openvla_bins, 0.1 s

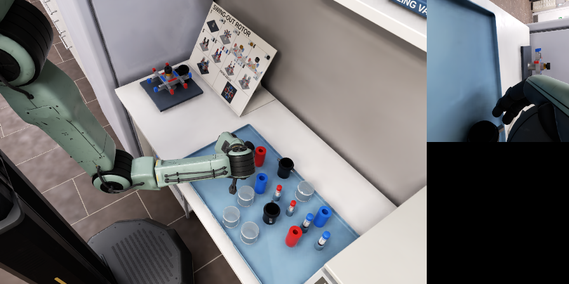R 93 33 1110, 51 6 86, -75 -45 48, 71, tips 19 11 149, 31 101 150, 8 101 150, -13 48 79. Base. Camera 949, -2 -62 -79

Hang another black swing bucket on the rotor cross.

128 130 132 128 128 128 159 128 128 128 128 128 128 128 128 128 128 128 128 128 128 128
